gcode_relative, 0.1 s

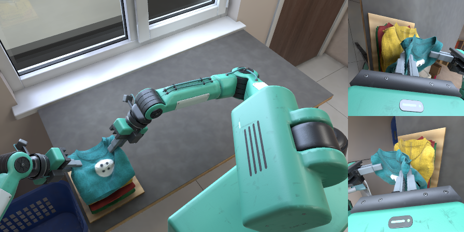R 524 95 146, 17 63 -76, 3 -77 -64, 6. L 540 220 146, 7 -65 -76, -16 -76 63, 8. Base. Camera 11 262 921, 50 -41 -77, -62 -78 2

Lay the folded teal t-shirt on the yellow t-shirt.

T1 G91 G1 X2.9 Y-0.6 Z-2.4 A0.5 B0.2 C0.0 S6.3
T2 G91 G1 X2.6 Y0.2 Z-2.8 A-0.5 B0.2 C-0.1 S6.7
